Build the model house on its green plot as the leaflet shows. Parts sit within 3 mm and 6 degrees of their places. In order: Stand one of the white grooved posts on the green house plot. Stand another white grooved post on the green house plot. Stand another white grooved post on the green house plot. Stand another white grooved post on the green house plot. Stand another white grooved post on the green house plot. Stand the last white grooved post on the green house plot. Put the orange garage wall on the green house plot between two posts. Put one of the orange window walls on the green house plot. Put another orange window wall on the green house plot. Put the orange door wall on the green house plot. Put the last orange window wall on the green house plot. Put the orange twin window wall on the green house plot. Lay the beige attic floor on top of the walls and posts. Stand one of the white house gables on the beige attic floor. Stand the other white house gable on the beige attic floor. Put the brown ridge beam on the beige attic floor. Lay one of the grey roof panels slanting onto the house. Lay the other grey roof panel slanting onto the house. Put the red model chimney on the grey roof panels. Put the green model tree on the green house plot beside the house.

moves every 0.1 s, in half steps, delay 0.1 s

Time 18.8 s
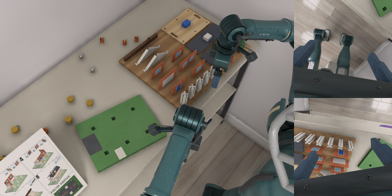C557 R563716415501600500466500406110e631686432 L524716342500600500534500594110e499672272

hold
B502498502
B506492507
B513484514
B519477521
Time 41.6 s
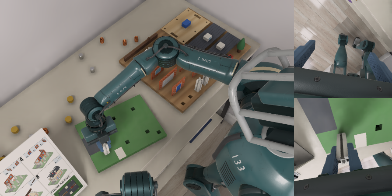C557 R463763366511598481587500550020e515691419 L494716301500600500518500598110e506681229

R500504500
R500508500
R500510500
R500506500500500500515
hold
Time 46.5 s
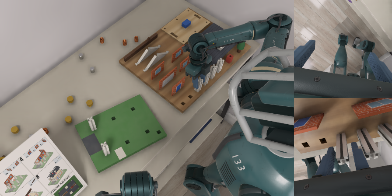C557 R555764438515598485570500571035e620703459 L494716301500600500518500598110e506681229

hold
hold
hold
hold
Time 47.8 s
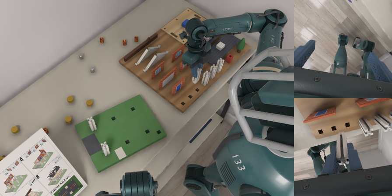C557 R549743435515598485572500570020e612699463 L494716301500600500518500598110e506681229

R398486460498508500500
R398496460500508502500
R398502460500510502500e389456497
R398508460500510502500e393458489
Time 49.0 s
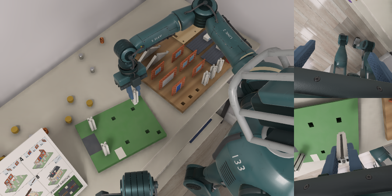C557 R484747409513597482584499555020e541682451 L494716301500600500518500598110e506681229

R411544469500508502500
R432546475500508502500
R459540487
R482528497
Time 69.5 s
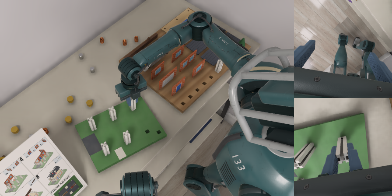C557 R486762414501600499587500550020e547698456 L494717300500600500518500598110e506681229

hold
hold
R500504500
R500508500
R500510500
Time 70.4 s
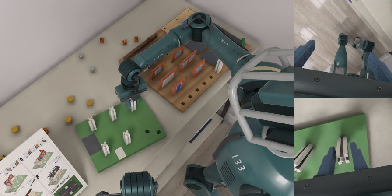C557 R486764414501600499587500550034e547699456 L494717300500600500518500598110e506681229

R500496500
R500484500
R502466502
R506438503
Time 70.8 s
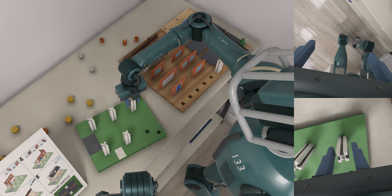C557 R486761414501600499587500550035e547698456 L494717300500600500518500598110e506681229

R517418509500498500500
R544426524500496500500e546466524 Le500500500
R573450538500492500500
R592476547500492500500
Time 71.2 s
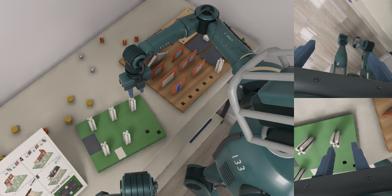C557 R495747419501600499585500552035e557692461 L494717300500600500518500598110e506681229

R596492550500492500500
R597500552500492500500
R597502552500492498500
R598504550500492498500
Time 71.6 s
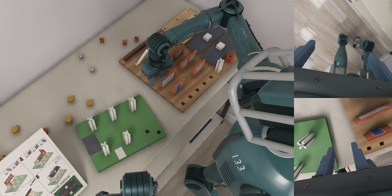C557 R512746428500600499582500557035e574692466 L494717300500600500518500598110e506681229

R598502550500492500500
R599502552500492500500
R599502552500492500500
R599502552500492498500e620506466
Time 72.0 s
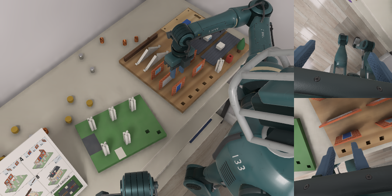C557 R536746440500600499578501562035e607693465 L494717301500600500518500598110e506681229

R598500550502492498500e617510454
R598500550502492500500e612510445
R599502552500492500500e603506437
R599504552500492498500e599506432
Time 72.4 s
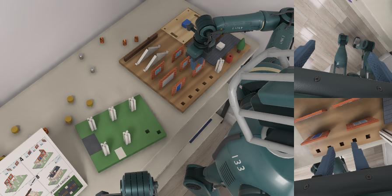C557 R556746451500600499575501567035e631695454 L494716300500600500518500598110e506681229

R599504552500492498500e586508429
R594508548500492500500e571506430
R588516545500492500500e559504435
R561524531
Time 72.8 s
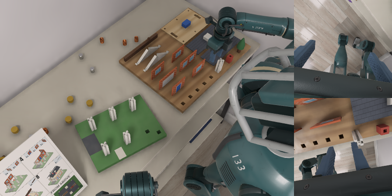C557 R573748460500600499571501570035e644696443 L494717300500600500518500598110e506681229

R534526517
R513516507502498498500
hold
hold
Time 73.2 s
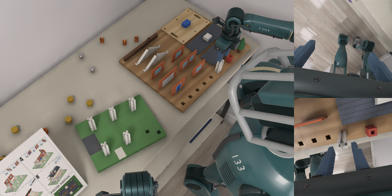C557 R580752464500600499570500572035e649696436 L494717300500600500518500598110e506681229

hold
hold
R498518500
R498536500
R500552500e496512502
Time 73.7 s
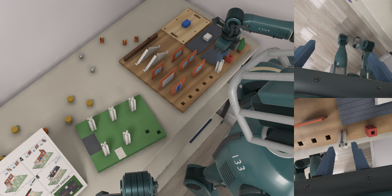C557 R580753463500600500570500572035e649696436 L494717300500600500518500598110e506681229

R502556500
R500542500
R500522500
R500508500
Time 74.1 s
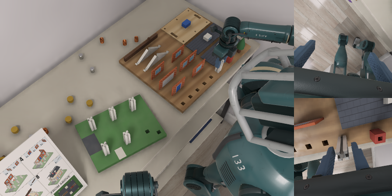C557 R580763463500600499570500572035e648698437 L494717301500600500518500598110e506681229

hold
hold
R500500500500500500466
hold
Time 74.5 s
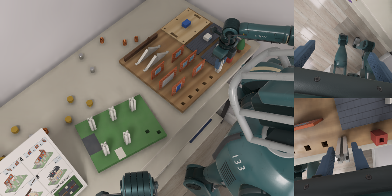C557 R580764463500600499570500572034e648698437 L494717300500600500518500598110e506681229

hold
hold
hold
hold
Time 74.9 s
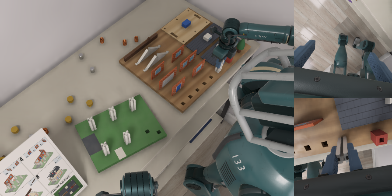C557 R580764463500600499570500572020e648698437 L494717300500600500518500598110e506681229

R500496500
R500484500
R498466498
R496442496e502498498
R490424495500502500500e496496504
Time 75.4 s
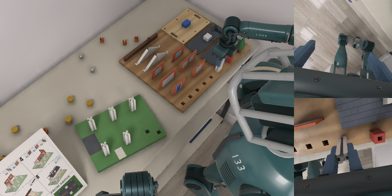C557 R579759463500600500570500572020e649697437 L494717301500600500518500598110e506681229

R468418483500504500500e484496521
R445424466498506500500
R424438454498506500500
R414456449498506500500
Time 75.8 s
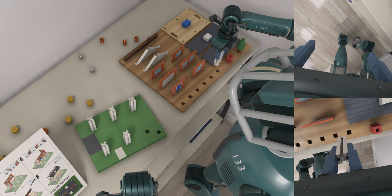C557 R574745460500600500572500570020e645696441 L494716300500600500518500598110e506681229

R409470443500506500500
R407478441500508500500
R408486435500508500500
R412494431498508500500
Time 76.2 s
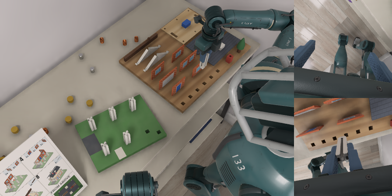C557 R555737448501600500575500566020e629693455 L494717301500600500518500598110e506681229

R416500427498508502500
R418506426498508502500
R422514424500508500500
R425520420500508500500
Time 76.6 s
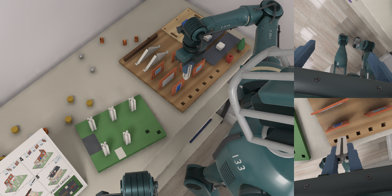C557 R536738432501600499579500562020e598692467 L494717300500600500518500598110e506681229

R429524418500508500500
R431528417500508502500e379502494 Le500502500
R435532417498508500500
R435532417500508500500
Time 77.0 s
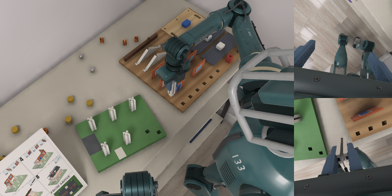C557 R523742417501600500582499557020e577693467 L494717301500600500518500598110e506681229

R437534417500508500500
R437534419500506502500
R439540423498506502500
R446544430498506502500
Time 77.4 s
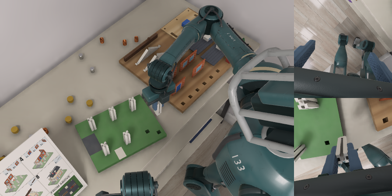C557 R508750397501600500585499553020e548697457 L494716300500600500518500598110e506681229

R464542451500504500500
R482534475500502500500
R493520493
hold
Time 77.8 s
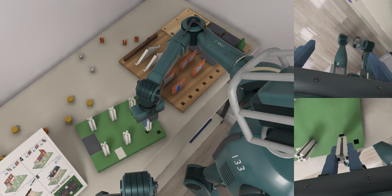C557 R501758389501600500586499550020e541700452 L494717300500600500518500598110e506681229

hold
hold
R500504502
R498508502
R498510502500502500500
